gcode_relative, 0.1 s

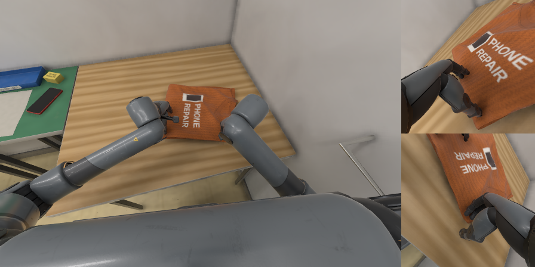R 384 -157 29, -29 -22 -93, 90 28 -34, 35, tips 17 21 123, 26 72 124, 6 72 124, -15 72 121. L 509 98 21, 0 1 -100, -99 13 0, 91, tips 17 6 123, 29 -101 125, 6 -103 125, -18 -102 121. Base. Camera 116 -7 564, 50 -5 -86, -10 -99 0

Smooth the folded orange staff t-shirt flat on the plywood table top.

T1 G91 G1 X1.2 Y-1.3 Z-0.2 A0.0 B0.0 C0.0 S34.8
T2 G91 G1 X0.0 Y0.0 Z0.0 A0.0 B0.0 C0.0 S89.4
